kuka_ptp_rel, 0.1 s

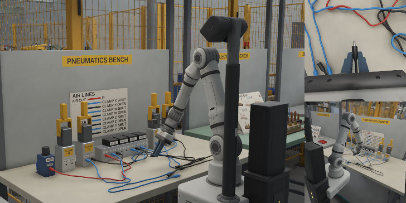R joints 9 16 133 53 38 -123, 460 49 84, 17 47 -87, 94 -34 0, 12. Torso joints 479. Base. Camera -955 1321 633, 74 -65 -15, -66 -75 0

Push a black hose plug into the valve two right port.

PTP_REL {A1 -0.31, A2 0.59, A3 -0.92, A4 1.45, A5 -1.69, A6 2.90}
GRIP(0.0)
